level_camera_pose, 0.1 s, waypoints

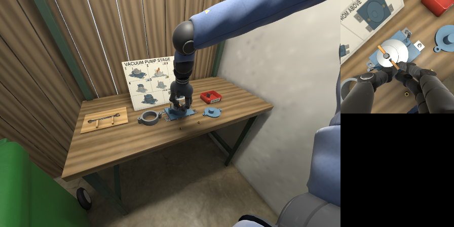R 55 394 545, 2 96 27, 92 9 -38, 0, tips 0 -10 177, 15 10 179, -15 5 176. Base. Head -13 39. Camera 474, 0 63 77, 100 0 0
R514598386502596527592509462000t500500500i500500500m500500500 B500500500 E500500

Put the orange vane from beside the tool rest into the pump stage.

Rt500497500i500502500m500503500 B501500500 E503500
